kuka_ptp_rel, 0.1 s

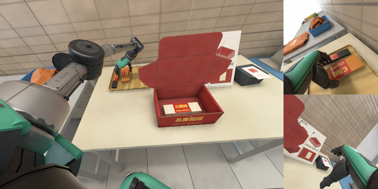R joints 22 29 8 122 42 -58 -3, 585 -262 211, 60 18 -78, 75 21 63, 96, tips 15 -12 123, 21 106 124, 4 106 125, -13 107 122, -28 104 102. L joints 101 29 -119 35 78 -91 134, 632 474 59, 16 12 -98, 56 -83 -1, 66, tips 15 -6 125, 21 -87 126, 4 -88 125, -13 -88 122, -27 -86 110. Torso joints 211. Base. Head 28 38. Camera 147 41 461, 59 38 -72, 47 -88 -8

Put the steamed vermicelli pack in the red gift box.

R: PTP_REL {A1 0.02, A2 0.00, A3 -0.02, A4 -0.07, A5 0.01, A6 0.02, A7 -0.02}
L: PTP_REL {A1 -1.46, A2 -1.10, A3 0.34, A4 -2.19, A5 -0.04, A6 0.81, A7 -0.46}
